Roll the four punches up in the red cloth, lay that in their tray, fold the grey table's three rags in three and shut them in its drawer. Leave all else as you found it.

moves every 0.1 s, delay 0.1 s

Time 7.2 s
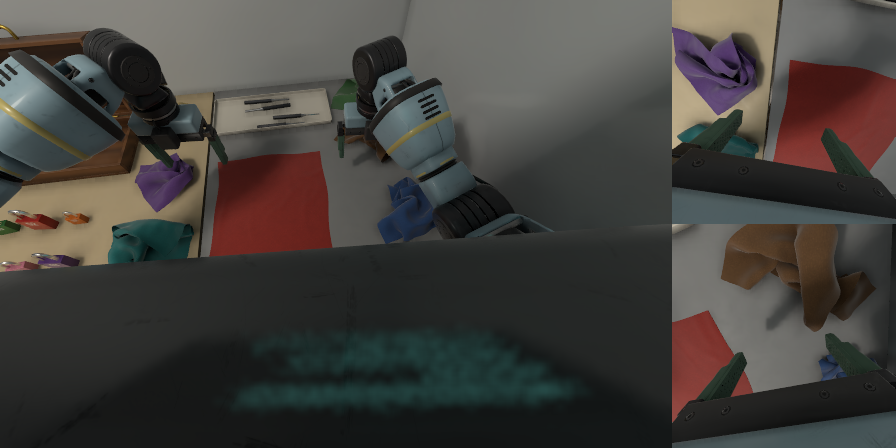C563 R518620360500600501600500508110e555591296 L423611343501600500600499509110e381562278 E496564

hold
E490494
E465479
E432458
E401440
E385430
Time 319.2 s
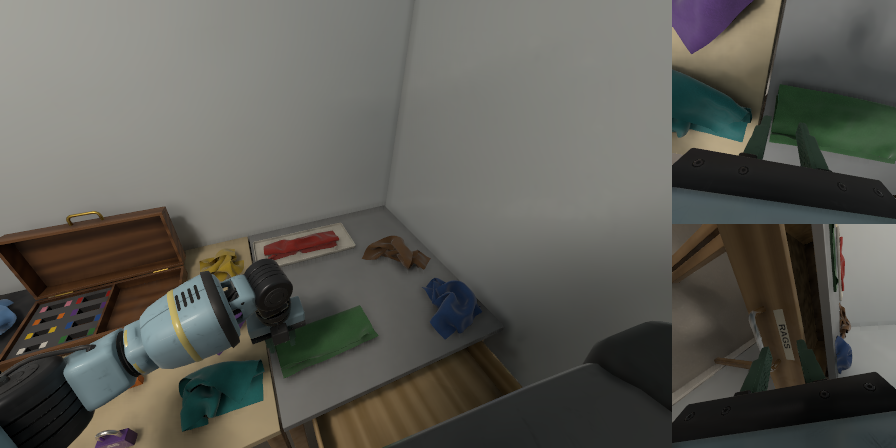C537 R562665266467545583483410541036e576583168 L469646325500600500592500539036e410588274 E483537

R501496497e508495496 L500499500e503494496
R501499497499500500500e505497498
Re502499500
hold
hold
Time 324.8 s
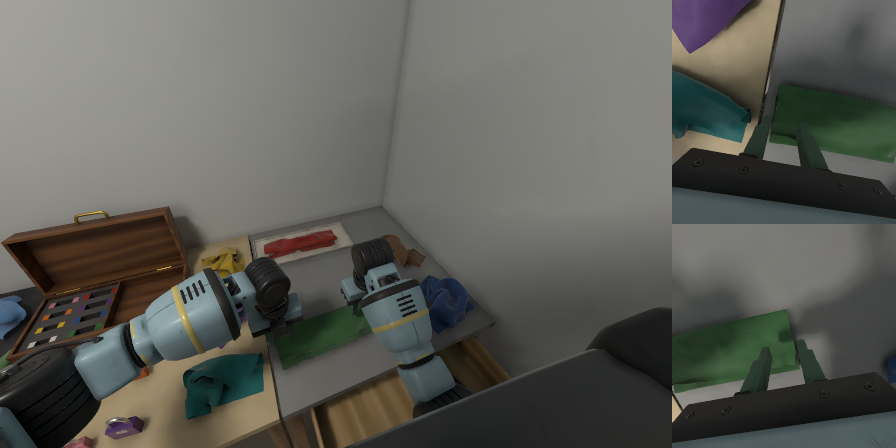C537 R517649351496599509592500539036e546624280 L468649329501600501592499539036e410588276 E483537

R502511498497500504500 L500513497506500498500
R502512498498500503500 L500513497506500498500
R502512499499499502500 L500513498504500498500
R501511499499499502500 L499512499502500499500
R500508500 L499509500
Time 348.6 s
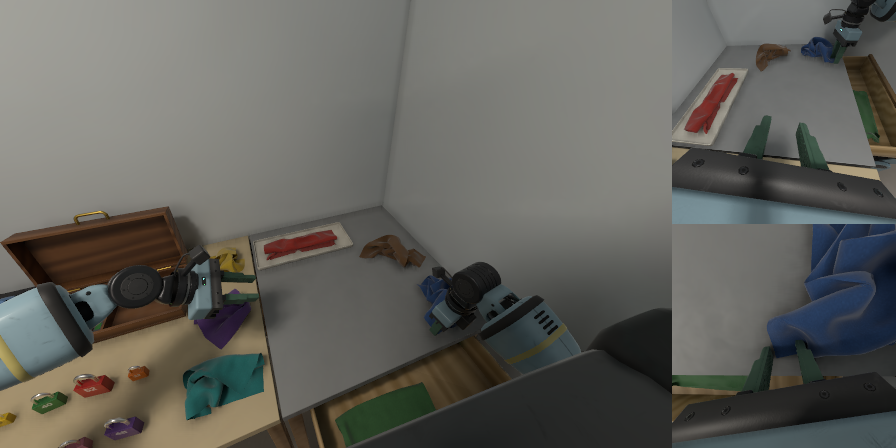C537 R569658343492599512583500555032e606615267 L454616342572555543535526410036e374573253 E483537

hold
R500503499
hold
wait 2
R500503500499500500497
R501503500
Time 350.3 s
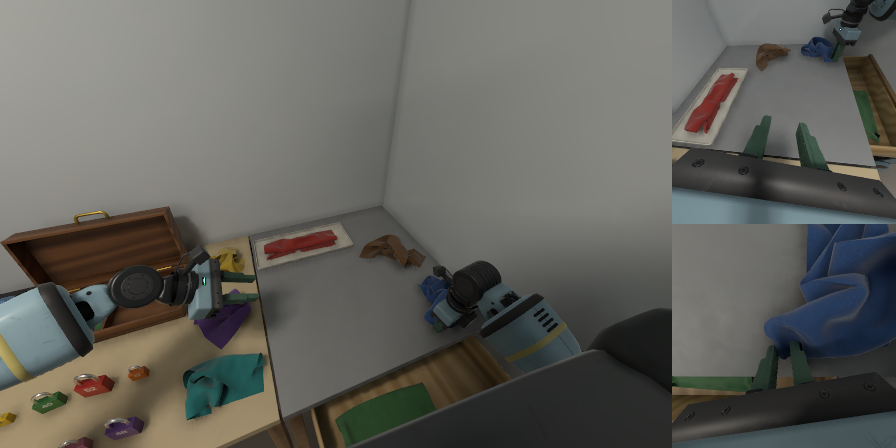C537 R570658344493599512583499555016e607615268 L454616342572555543535526410036e374573253 E483537

R501503500500500501497
R502503501
R502504500499500500497
hold
R501503500499500500497
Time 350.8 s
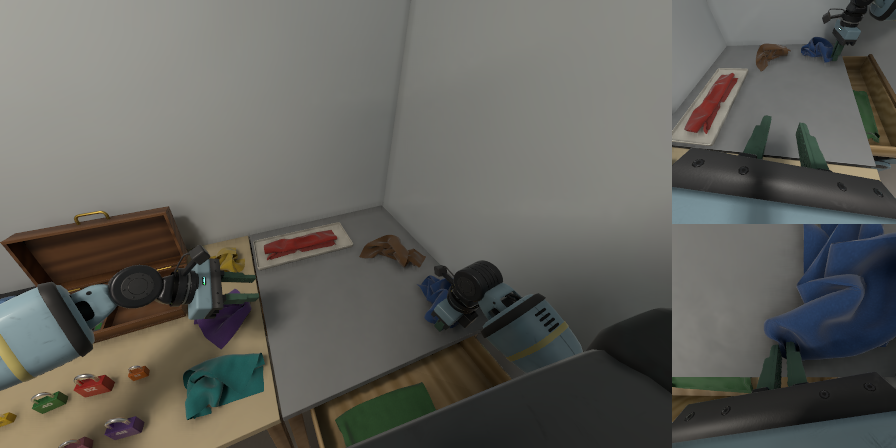C537 R571658344493599512583499555009e607615268 L454616342572555543535526410036e374573253 E483537

R502503501
hold
R502503501
hold
hold
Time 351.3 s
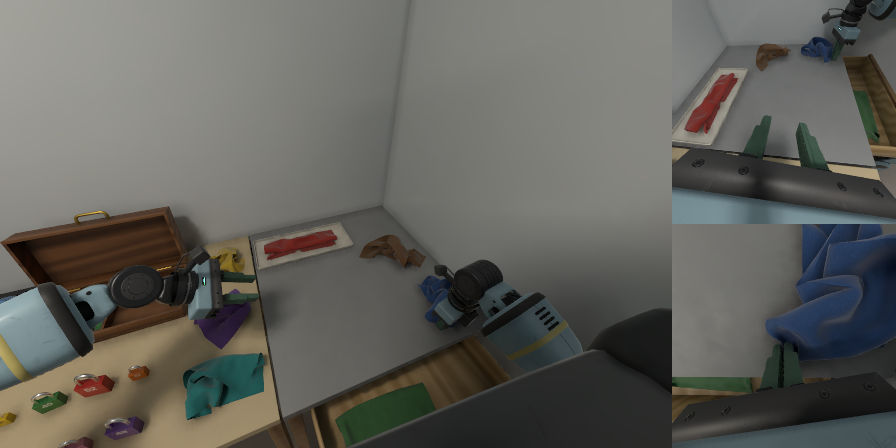C537 R571658345493599511583500555003e607615269 L454616342572555543535526410036e374573253 E483537

hold
hold
R502503500500500500497
hold
hold
R501503500500500500504
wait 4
R500499500500500500500
R500496501501500501500
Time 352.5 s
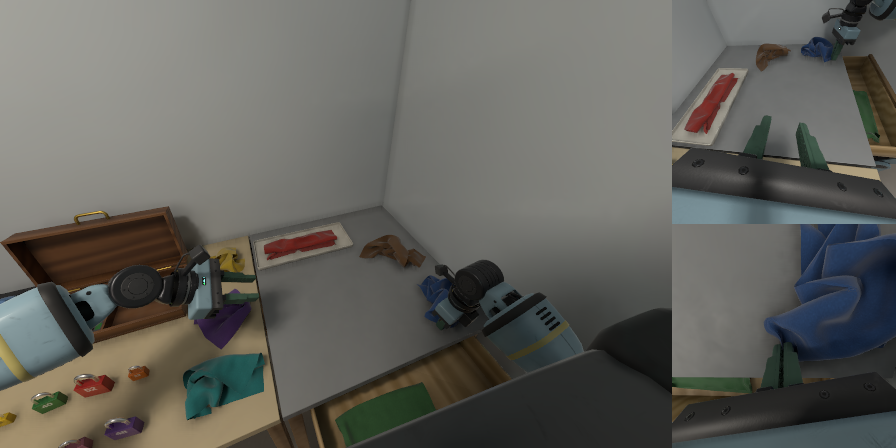C537 R571658345492599512583500555003e607615268 L454616342572555543535526410036e374573253 E483537

R498487502503500502500
R496478503505500503500
R493471506507500505500
R490469509508500506500
R487469512509500506500
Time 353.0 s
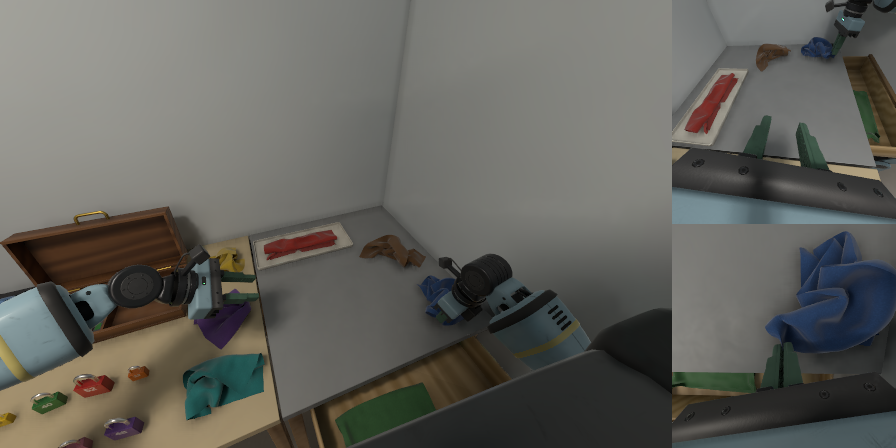C537 R570649346488597519583500555002e608614268 L454616342572555543535526410036e374573253 E483537

R485469513510500506500
R484469514510501506500
R484470514510501507500
R484470514510500507500
R484471513509500507500
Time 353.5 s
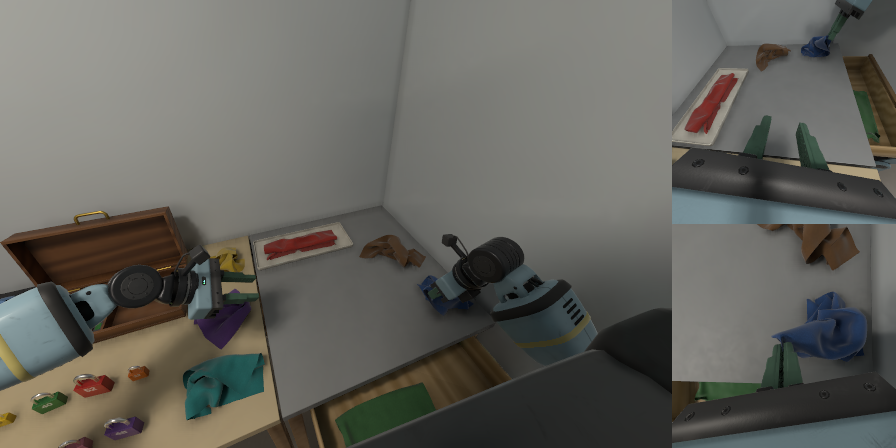C537 R562632353477590536584500555002e607614270 L454616342572555543535526410036e374573253 E483537

R483471513509501506500
R481472512509501505500e487504511
R478472510508500505500
R476474508506500504500
R476474508506500504500
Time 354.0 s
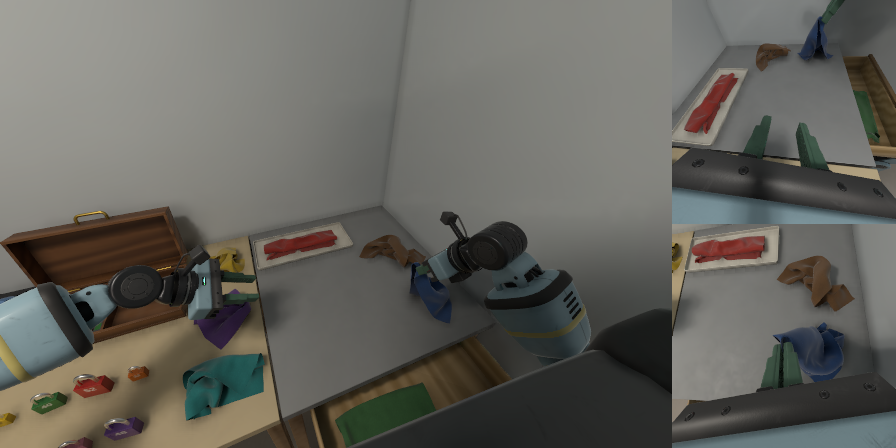C537 R552617359468580550584500554002e602615275 L454616342572555543535526410036e374573253 E483537

R476476508506501504500
R476476507505501504500
R475475507505500504500
R475474507506500504500
R476475507506500503500
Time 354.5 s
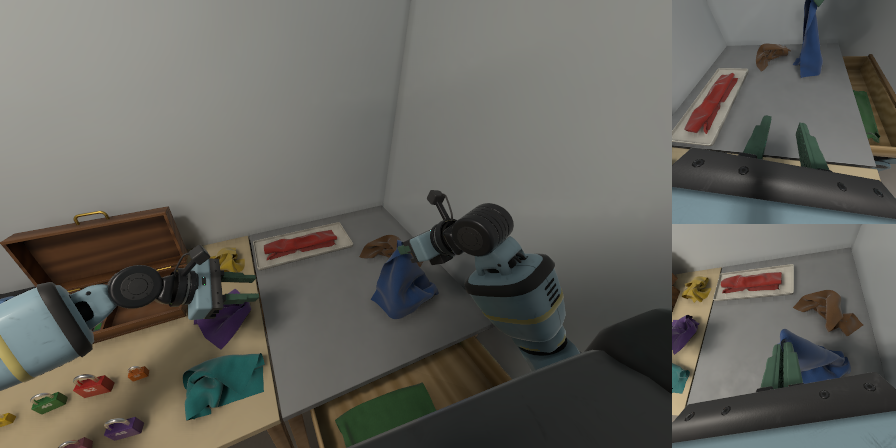C537 R539603363463572558585500553002e594615285 L454616342572555543535526410036e374573253 E483537

R475475507506500503500
R475475507506500504500
R475475507505500504500
R475476507505500503500
R475477506504501503500
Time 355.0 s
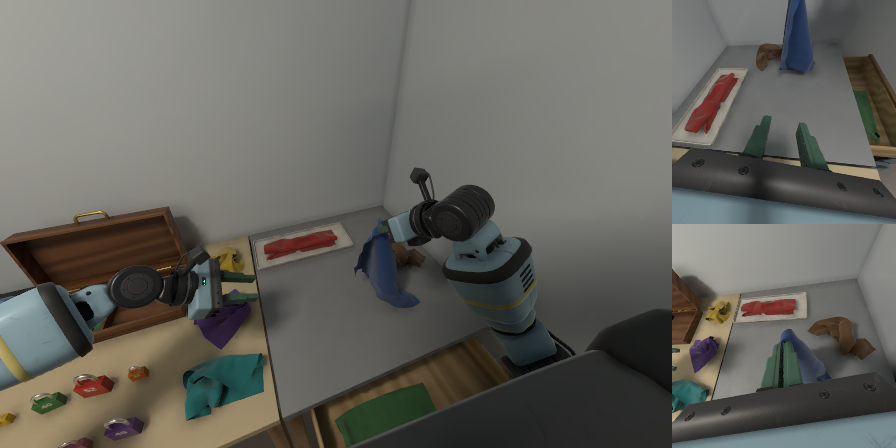C537 R526589367459563566585500553002e584613294 L454616342572555543535526410036e374573253 E483537

R474477505504500503500
R473476505504500502500
R473477505504500502500
R473478505504500503500
R474478504504500503500
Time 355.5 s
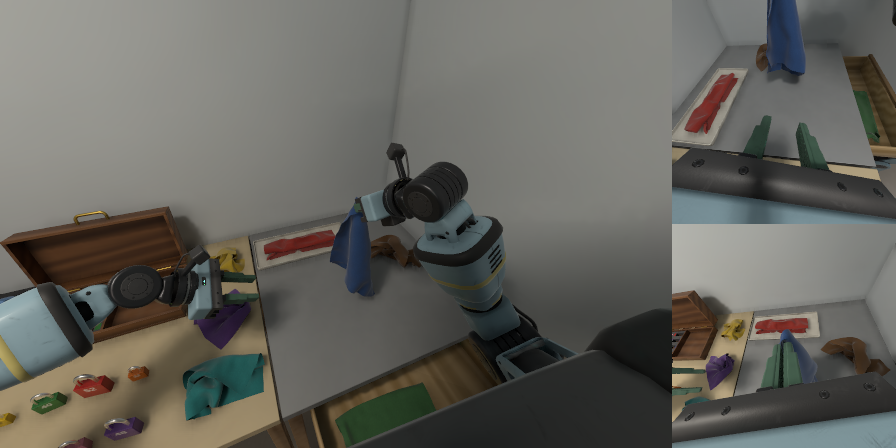C537 R512577370457556570585500553002e573608303 L454616342572555543535526410036e374573253 E483537

R474476504504500502500
R474477505504500502500
R476479504504500502500
R479482504503500502500
R485487503502500502500
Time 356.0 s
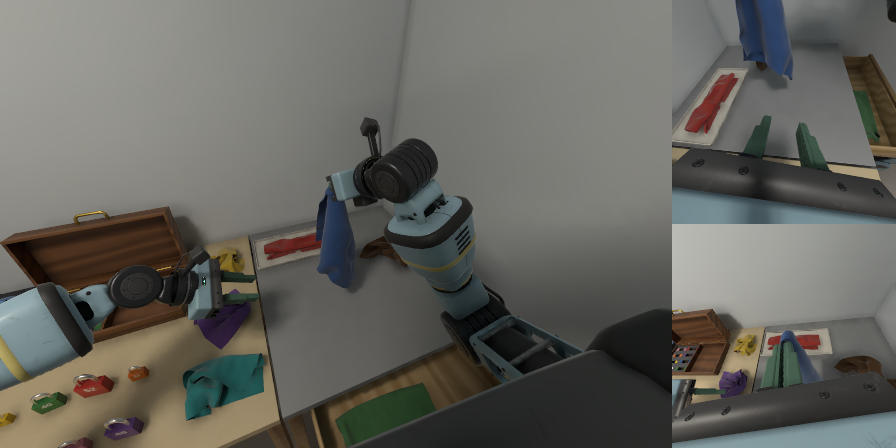C537 R498565372455549574585500552002e561602310 L454616342572555543535526410036e374573253 E483537

R492493501
R497497500
hold
hold
hold
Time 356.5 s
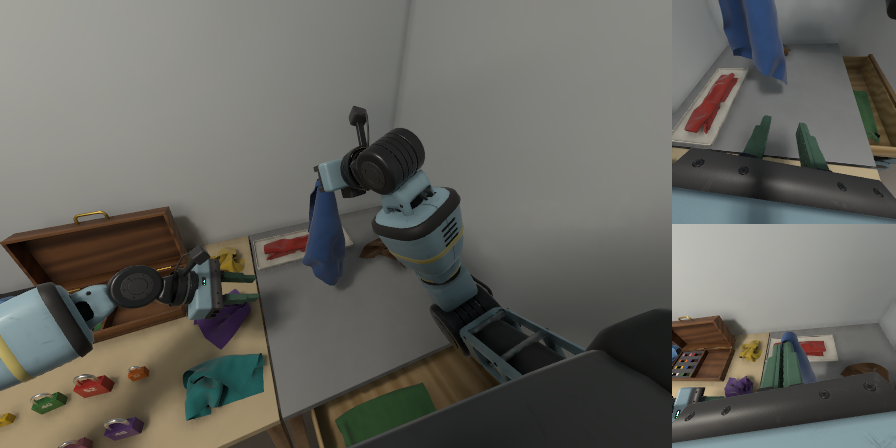C537 R493561373454547575585500552002e557599312 L454616342572555543535526410036e374573253 E483537

hold
hold
hold
hold
hold
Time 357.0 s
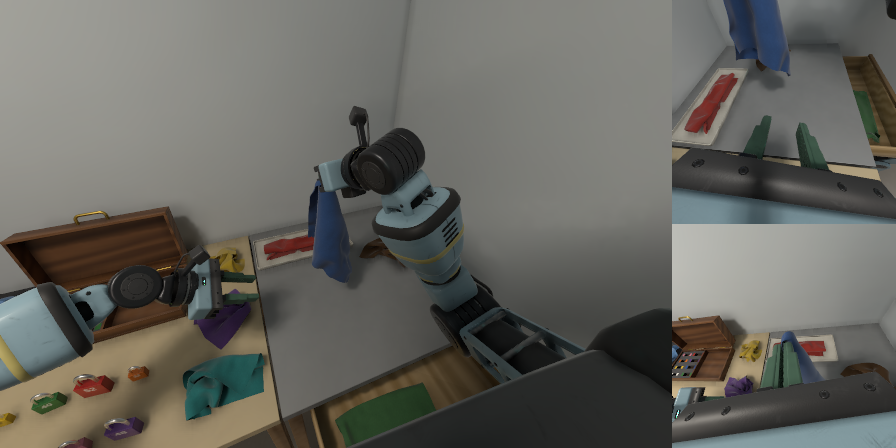C537 R493561373454547575585500552002e557599312 L454616342572555543535526410036e374573253 E483537

hold
hold
hold
hold
hold
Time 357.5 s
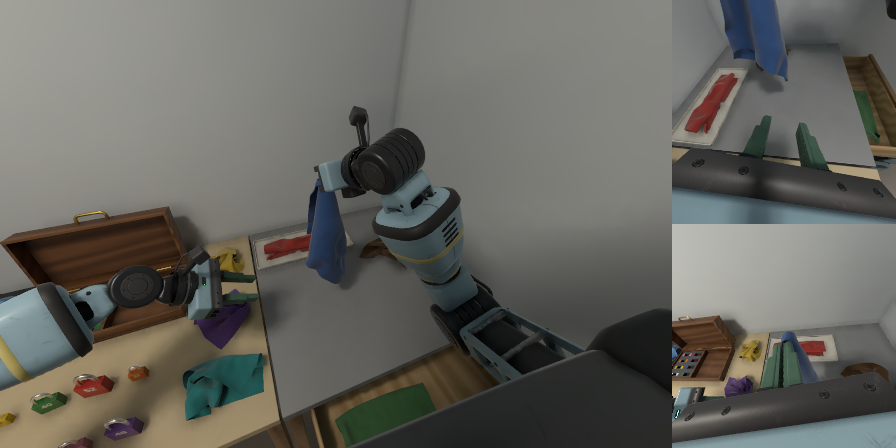C537 R493561373454547575585500552002e557599312 L454616342572555543535526410036e374573253 E483537

hold
hold
hold
hold
hold
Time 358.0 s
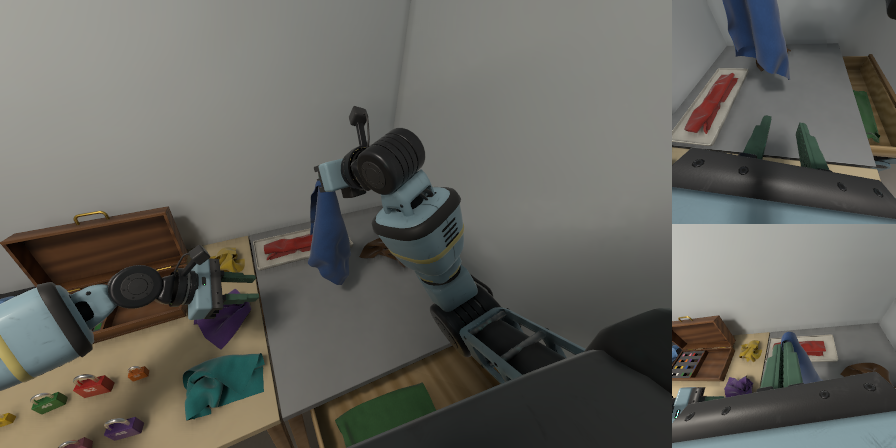C537 R493561373454547575585500552002e557599312 L454616342572555543535526410036e374573253 E483537

hold
hold
hold
hold
hold
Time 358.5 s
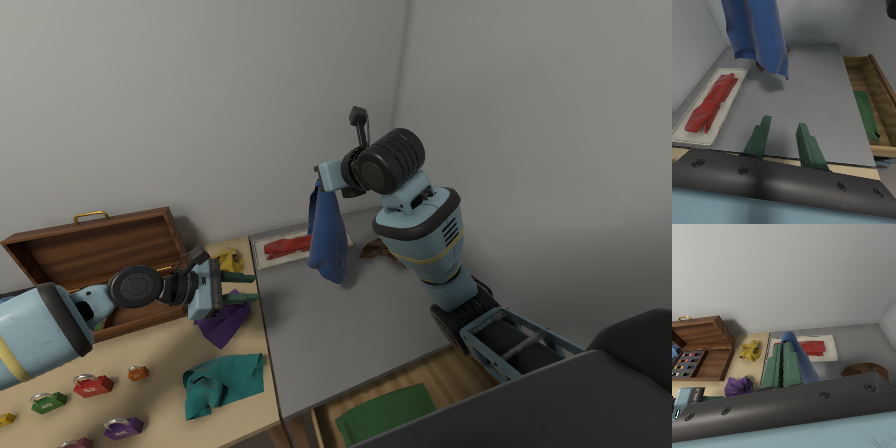C537 R493561373454547575585500552002e557599312 L454616342572555543535526410036e374573253 E483537

hold
hold
hold
hold
hold
